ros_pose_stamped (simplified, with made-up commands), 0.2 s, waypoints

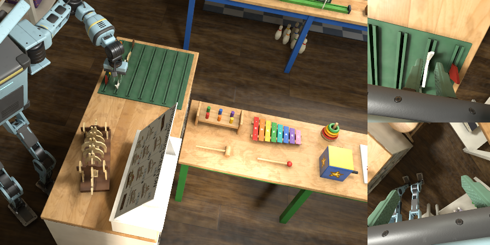R 434 -345 373, 0 0 -100, 0 -100 0, 110. L 217 556 89, 0 0 -100, -87 -49 0, 22. Base. Camera 1212 -321 1567, -31 50 -81, 77 64 9
right_pose: {position: {x: 0.4336, y: -0.3450, z: 0.3735}, orientation: {x: -1.000, y: 0.001, z: 0.000, w: 0.001}}
right_gripper: {position: 0.1100}
left_pose: {position: {x: 0.2166, y: 0.5561, z: 0.0894}, orientation: {x: -0.864, y: 0.503, z: 0.003, w: 0.000}}
left_gripper: {position: 0.0220}
base: {forward: 0.0000, left: 0.0000, turn_left: 0.000}

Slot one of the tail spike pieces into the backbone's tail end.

right_pose: {position: {x: 0.4335, y: -0.3449, z: 0.3736}, orientation: {x: -1.000, y: 0.001, z: 0.000, w: 0.000}}
left_pose: {position: {x: 0.2142, y: 0.5576, z: 0.0715}, orientation: {x: -0.864, y: 0.503, z: 0.003, w: 0.001}}
base: {forward: -0.0001, left: 0.0001, turn_left: 0.000}
